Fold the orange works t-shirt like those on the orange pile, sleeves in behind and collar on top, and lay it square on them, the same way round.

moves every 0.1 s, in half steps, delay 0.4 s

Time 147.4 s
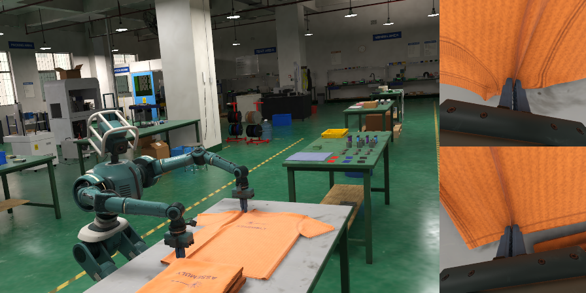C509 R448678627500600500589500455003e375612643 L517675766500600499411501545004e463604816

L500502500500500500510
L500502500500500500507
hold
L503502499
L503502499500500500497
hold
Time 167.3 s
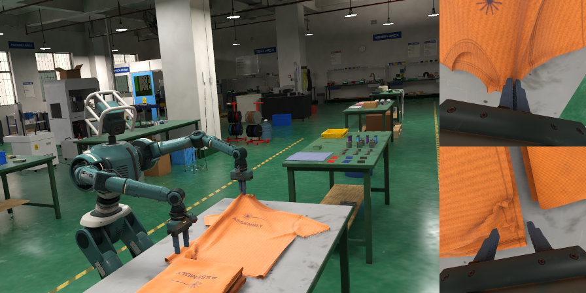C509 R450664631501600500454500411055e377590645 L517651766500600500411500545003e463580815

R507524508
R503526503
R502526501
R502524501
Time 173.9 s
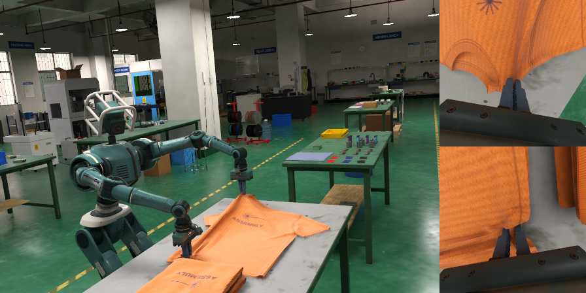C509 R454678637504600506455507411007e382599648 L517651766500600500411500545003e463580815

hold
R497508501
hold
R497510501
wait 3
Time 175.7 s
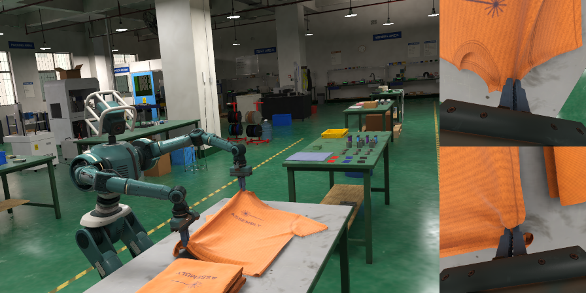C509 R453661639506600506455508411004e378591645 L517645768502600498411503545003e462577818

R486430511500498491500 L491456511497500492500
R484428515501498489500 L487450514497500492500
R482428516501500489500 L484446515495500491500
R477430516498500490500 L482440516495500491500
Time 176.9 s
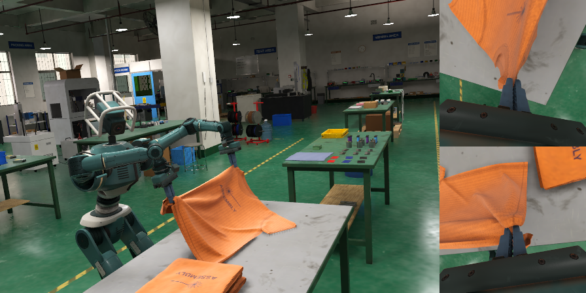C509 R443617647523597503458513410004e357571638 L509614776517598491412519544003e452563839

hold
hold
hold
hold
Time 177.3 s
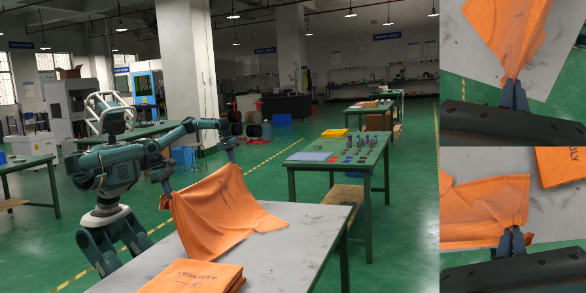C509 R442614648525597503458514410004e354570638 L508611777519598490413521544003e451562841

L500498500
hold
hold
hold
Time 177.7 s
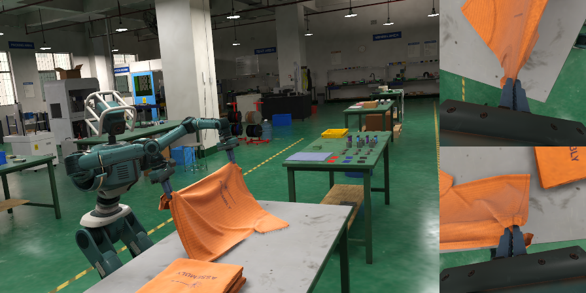C509 R442614648525597503458514410004e354570638 L508611777519598490413521544003e451562841

hold
hold
hold
hold
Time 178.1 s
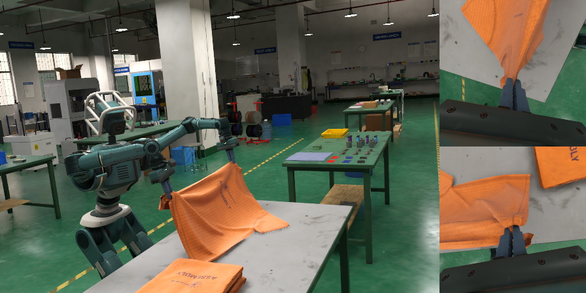C509 R442614648525597503458514410004e354570638 L508610777519598490413521544003e451561841

hold
R495488502501498498500 L496488505499500497500
R489474504500498496500 L490474507497500497500
R482458510497500492500 L483458512494500493500e480486524
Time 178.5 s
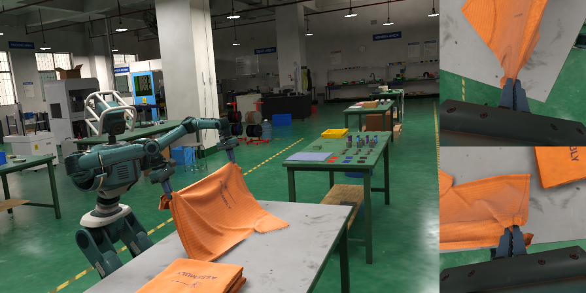C509 R442614648525597503458514410004e354570638 L508610777519598490413521544003e451561841

R479446512498500490500 L480448515493500492500
R473436516499498488500 L476436520493500490500
R469430519498498486500 L470430522492502490500
R467426520496498485500 L468426523490502489500
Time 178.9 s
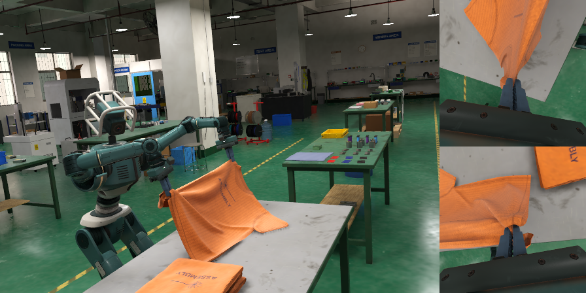C509 R441610649527596503459514410004e353569638 L506607778520597489413523544003e450561843

R464426521496498485500 L467428524490500489500
R463430523498498486500 L466432526492500488500
R463434523498498486500 L464434525492502488500e471498535
R463434523498498486500 L464434525490502489500e473504534
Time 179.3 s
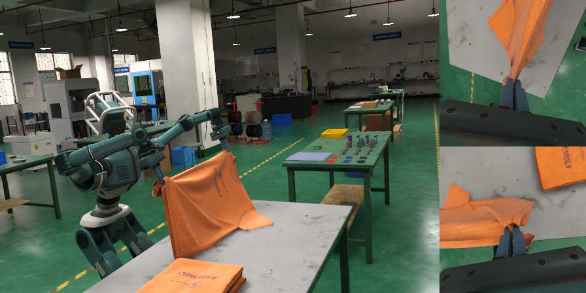C509 R435597652536593501461516409004e346567637 L501594782527595483416532543003e444559850

R461436524498498486500 L463436527490502489500e482516529
R461440524498498486500 L463442529492500490500
R460440526496498485500 L461442528492500490500
R460442526497498483500e466490507 L461444528490502489500
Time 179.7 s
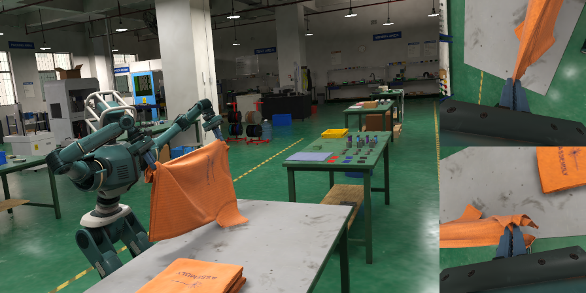C509 R427582657546589500464518408004e338565637 L493579787535590476419542541003e438559858

R457444527499498484500 L461446528491502487500e486518522
R457444527499496484500 L458446529491502487500e492520518
R456448528496494485500 L455450530490502489500e493522516
R454450529496496485500 L455452532490504489500
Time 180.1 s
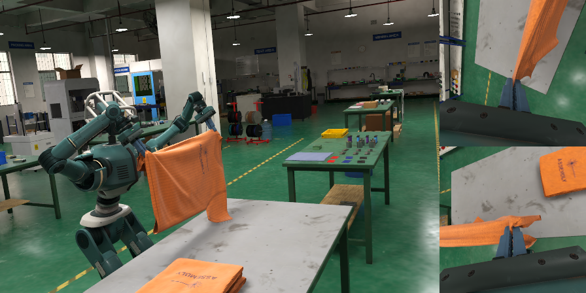C509 R419569662555583498467520408004e331563638 L485566793542585470423552538003e434562864

R451452530497496483500 L454454534490504489500
R450452532499496484500 L452452533491504487500e492516514
R450456532499496484500 L450456532490504489500e495516511
R454460529498496486500 L455464530490502489500e496516509
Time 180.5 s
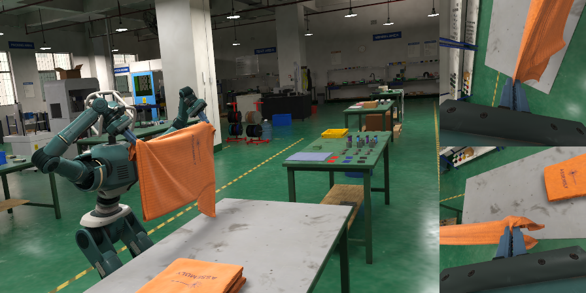C509 R410557668565576498472521406004e324562639 L476556800549579463429561535003e431566869

R460468526497496488500 L462470526491502491500
R469476519498496490500 L471478520494502493500
R479484512499498493500 L480484515496502494500
R488492508 L488492508
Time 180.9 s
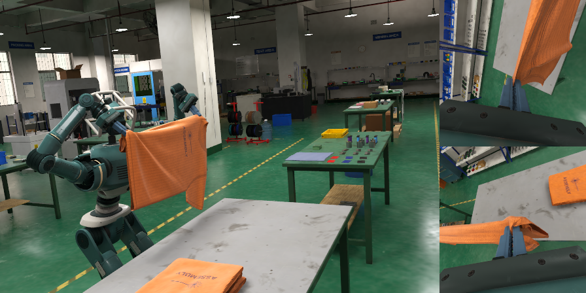C509 R399547675574568499477523405004e319562640 L466546807555571455436570533003e429570872

hold
hold
hold
hold
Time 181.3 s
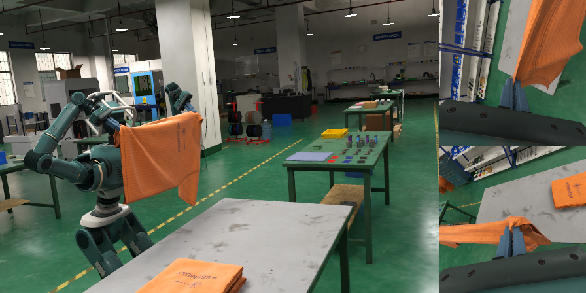C509 R393543678578563499481523405004e316562640 L460542811558566452441575530003e428572873

hold
hold
hold
hold
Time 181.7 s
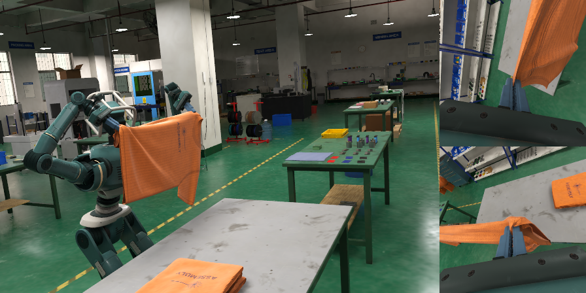C509 R393543679578563499480523405004e316562640 L460542811558566452441574530003e428572873

hold
hold
hold
hold
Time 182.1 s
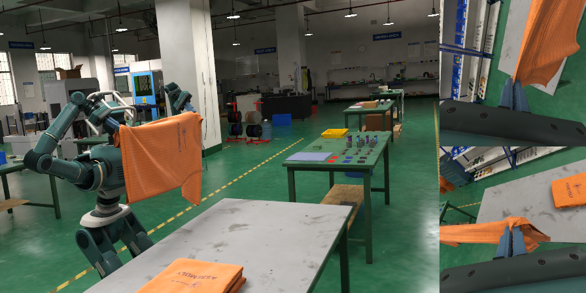C509 R393543679578563499480523405004e316562640 L460542811558566452440574530003e428572873

hold
hold
hold
hold
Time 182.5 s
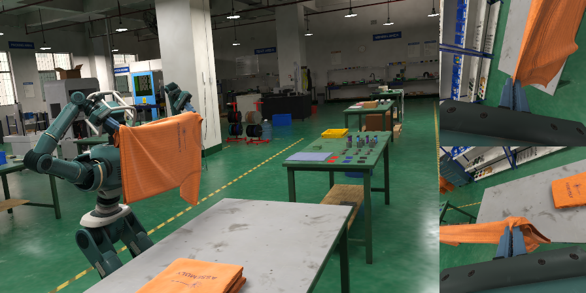C509 R393543679578563499480523405004e316562640 L460542811558566452440574530003e428572873

hold
hold
hold
hold
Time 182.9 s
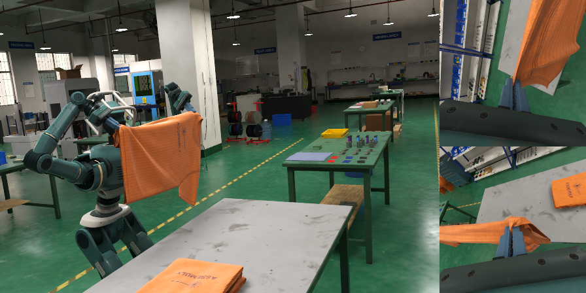C509 R393543679578563499480523405004e316562640 L460542811558566452440574530003e428572873

hold
hold
hold
hold
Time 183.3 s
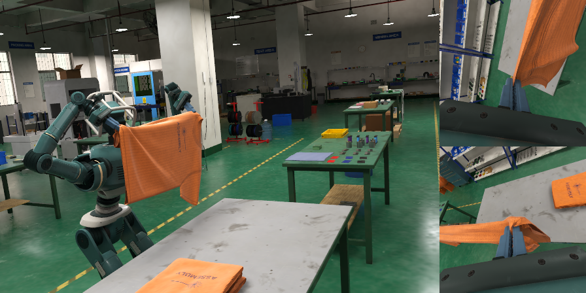C509 R393543679578563499480523405004e316562640 L460542811558566452440574530003e428572873

hold
hold
hold
hold
hold
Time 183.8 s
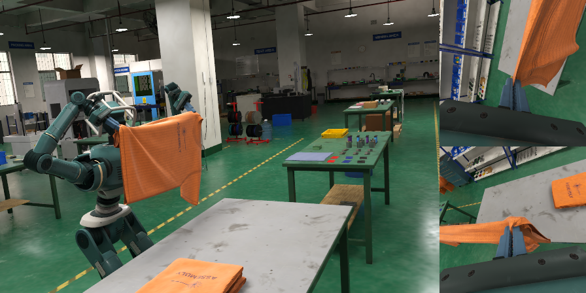C509 R393543679578563499480523405004e316562640 L460542811558566452440574530003e428572873

hold
hold
hold
hold
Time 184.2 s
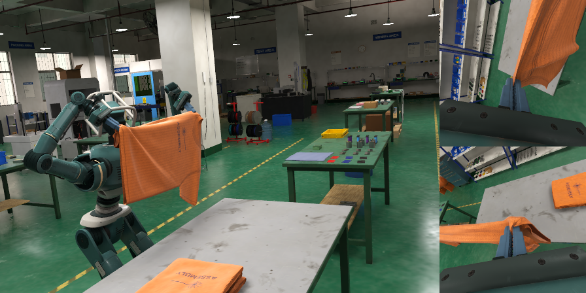C509 R393543679578563499480523405004e316562640 L460542811558566452440574530003e428572873

hold
hold
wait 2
R502510501501500503500 L501510503501498503500
R501524503502500505500 L502524505502498505500
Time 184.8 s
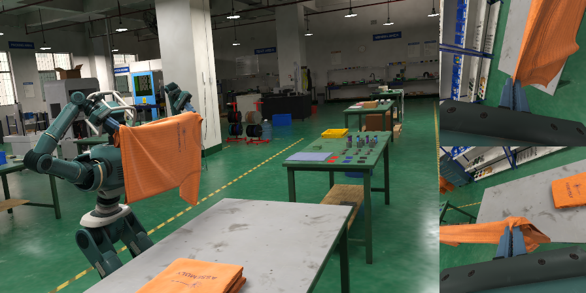C509 R393543679578563499480523405004e316562640 L460542811558566452440574530003e428572873

R502538505503500508500 L504538506504500506500
R504546506505500509500 L504546506507500508500
R506558507506500511500 L504556506508498510500
R506566507505500513500 L505564509508498512500
R505574509506500516500 L507572510509498513500
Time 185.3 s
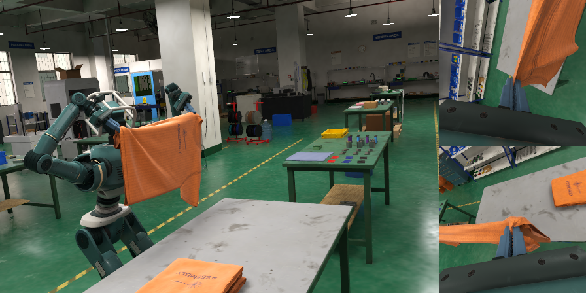C509 R393545679576564500480523405004e316563640 L460544811557567453439573530003e428573874

R507580510508500517500e492522494 L507578510511498514500
R507582508508502517500e494520495 L507580508512498517500
R507580508507502519500e498516495 L507578508512498517500
R508576506507502519500 L507576508512498517500
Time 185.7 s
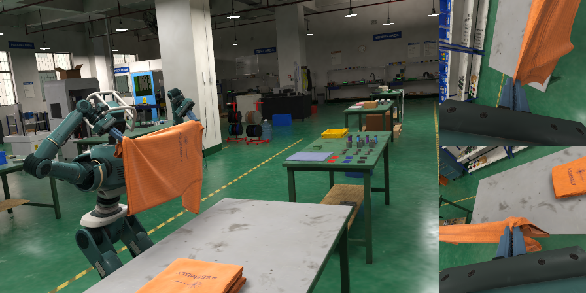C509 R394557680571570502478525406004e315567639 L461556812552574457434567534003e427579876

R508574506507500519500 L508574506512498517500
R507570503509500519500 L507568503512498517500
R508566502510500518500 L508564502512498517500
R510562498508502517500 L509562500511498514500
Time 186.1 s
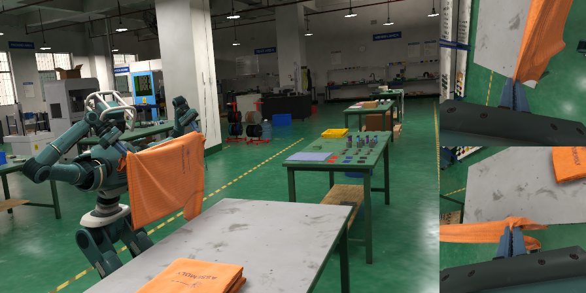C509 R396574682562579505474527407004e314571637 L462572814544582464426556538003e425587878

R511560496504502515500 L512562499509498513500
R519556491503500512500 L520556494508498510500
R531554485504500511500 L532552488509498509500
R545550479503502508500e526494496 L545550479510498507500
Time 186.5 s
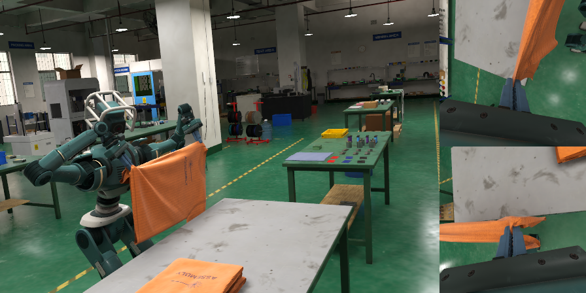C509 R398589683550586510470529409004e316574636 L464587815534590472420543541003e423590879

R554548472503502508500 L554548474508498506500
R562544469503500508500 L562546471509498504500
R567544465502500510500 L567546469509498504500e538464469
R569542464500502509500 L570544466508498506500e543462464
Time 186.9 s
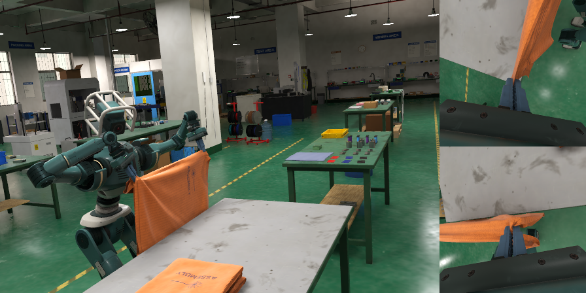C509 R402602682542590513466528410004e320576635 L468600813526594478416533542003e424591879

R569540464501502507500 L570540468508498506500
R566540466502502505500 L565542468506500505500
R561540466502500505500 L561542468505500502500
R558540469501500503500 L557542471
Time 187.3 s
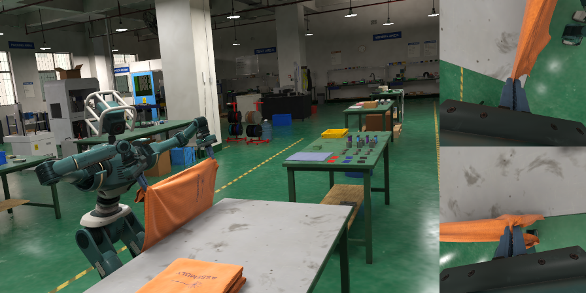C509 R414612676535592515464528411004e329574634 L481610807522596485414526543003e431585874

R557540471 L556542473
R555540470 L556542473
R556538468e543506507 L556540473
R555538470e544504509 L556538473
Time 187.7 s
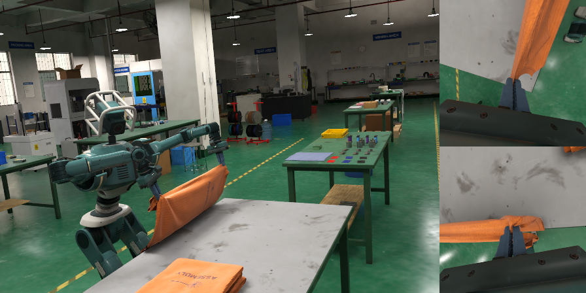C509 R428621669530594516462527411004e341574634 L495619800518598490413520544003e441579865

R557536471 L556538473
R555536470 L554540472e529498452
R555534470 L554536474
R550532472 L550532477501500498500
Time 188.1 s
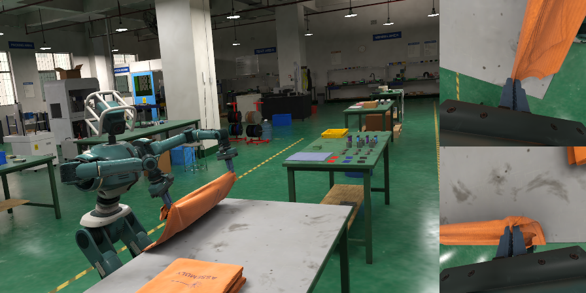C509 R440630663529594516462527411004e351576635 L506628795518598490412520544003e448579857

R544528476 L542530480
R537522482 L537524482
R532518484 L531518485
R524514487 L525514489
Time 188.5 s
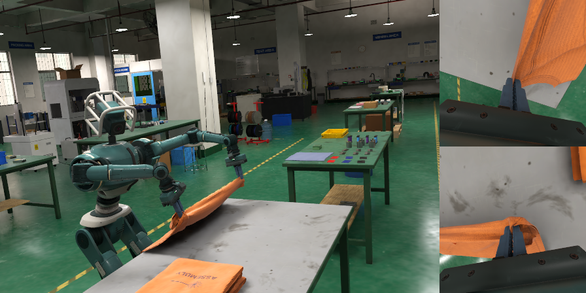C509 R452638657529594516462527411004e361579637 L518636789518598490412520544003e454579846

R518512489 L519512491
hold
L503502499
hold
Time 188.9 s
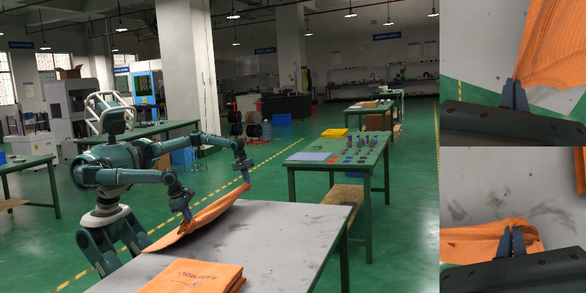C509 R460644653530594516462527411004e369583640 L526642785518598490412521544003e458582838

hold
hold
hold
B503500500
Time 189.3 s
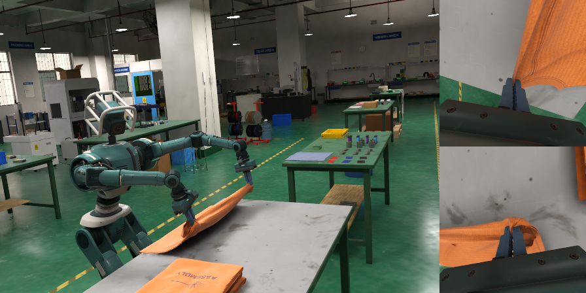C509 R462645652530594516462527411004e371584641 L529643783518598490413521544003e460583835

B513500500
B528500500
B543500501
B553500501
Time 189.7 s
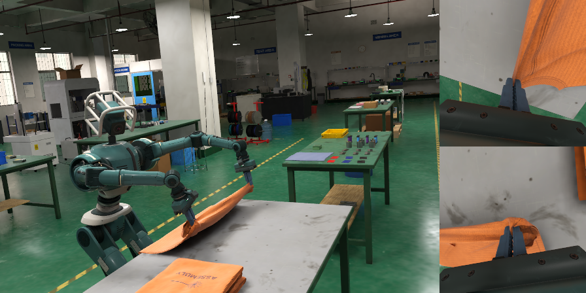C509 R462645652530594516462527411004e371584641 L529643783518598490413521544003e459583835

B559500501
B557500501
B551500501
B541500500
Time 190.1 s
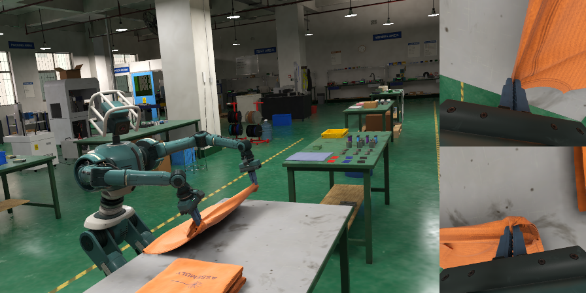C509 R471645647530594516462527411004e380584637 L538643779519598490413521544003e469583830

B527501500
B511501500
R497496501
hold
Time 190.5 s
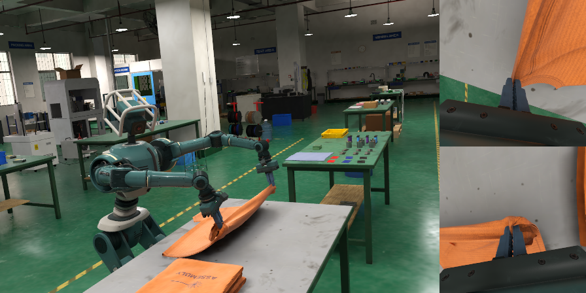C509 R493646637529594516462527411004e402584626 L559644768518598490412521543003e490583820

hold
hold
hold
hold
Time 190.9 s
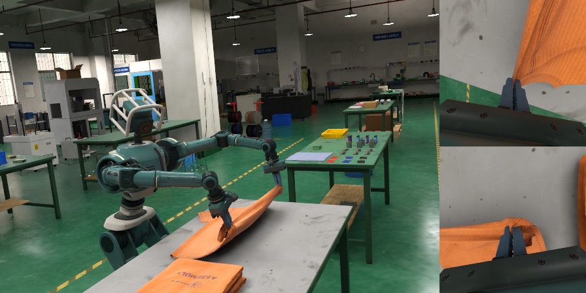C509 R500645634530594516462527411004e408584623 L566643766518598490412521543003e496583817

R500500500 L500500500
hold
hold
hold
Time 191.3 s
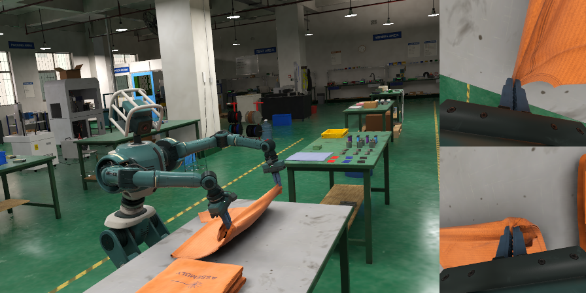C509 R499645634530594516462527411004e408584623 L565643766518598490412521543003e496583817

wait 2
R507506494497500497500 L505506498499500497500
R518512490494500493500 L511516494498500495500
R527522484493502490500 L520526489497500492500
R536528479491502487500 L526532486494500489500
R539534476489502486500 L528538486495502487500
R539534478487502485500 L528538486495502487500
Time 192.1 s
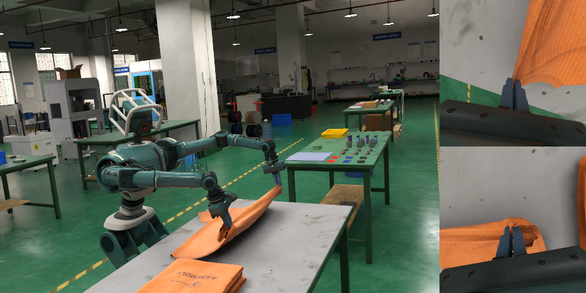C509 R500646633531594515463526411004e408584623 L566644765520598490413522543003e496583817

R538536480488502483500 L528538486494500489500
R536536479490502484500 L526538487494500489500
R536536479490502484500 L525540489495500487500
R533536480489502486500 L526540487493500486500
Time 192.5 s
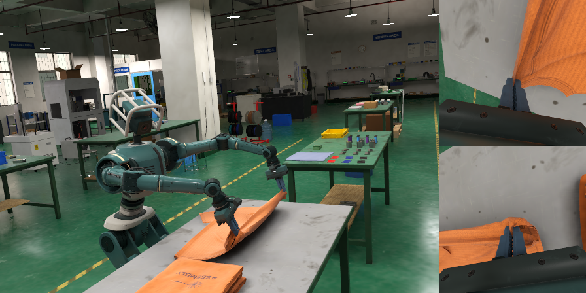C509 R508652629539592508464524410004e411587624 L571651762527595486415530543003e497587815

R532538482488504488500 L525540489495500487500
R532540482488504488500 L525540489494500489500
R530542483488504488500 L525540489494500489500e504524482
R528542482488504488500 L523540488494500489500e502520481
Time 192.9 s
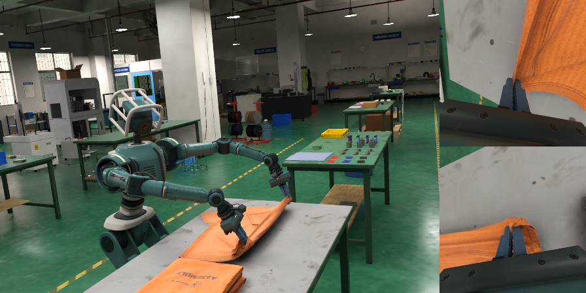C509 R516660625549587501466521408004e415592626 L577660760535592482418539541003e498592813

R524534487491502491500 L517532492496500489500
R516524490494502495500 L513524495
R509512495 L508512497499500497500
R502506496 L503504499
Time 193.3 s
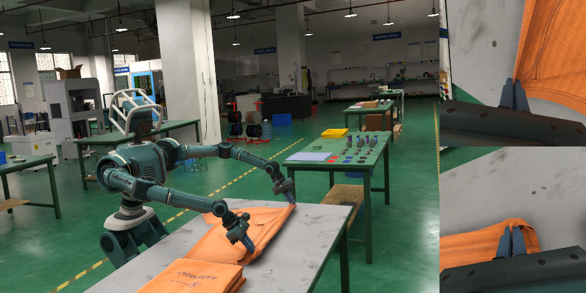C509 R522669622557582493465516408004e419598630 L582668757542588478421548539003e499597809

R501500498498500499500
hold
hold
R499500497
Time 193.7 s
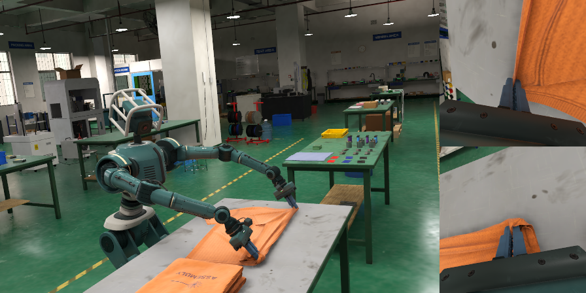C509 R525673621559580490465514407004e422602633 L584673756546586477423551538003e499601806

R499500497500502500512
R499500493497502501500
R497500488496502500521
R497502488497504501500
R496502489497504503511
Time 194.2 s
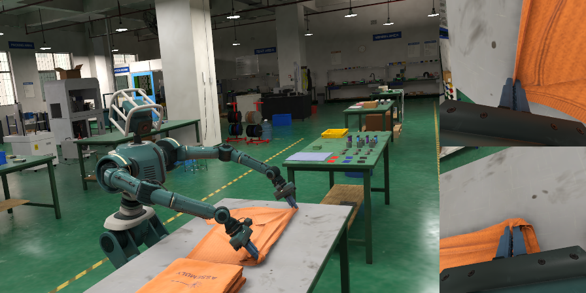C509 R525673621560580490465514407004e422602633 L584673756546586477423551539003e499601807

R496502489497504503500
R496500489497502503509
R494502489497502501500
R494502489496504500509
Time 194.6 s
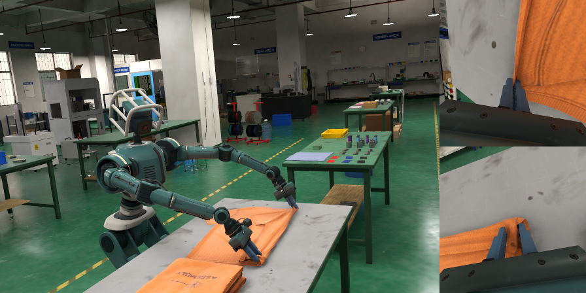C509 R524674619559580487463513408025e422602632 L584673756546586477423551539003e499600807

R494502489495504502500
R497500488497502503509
R495502487497502503500
R494500489497504501500
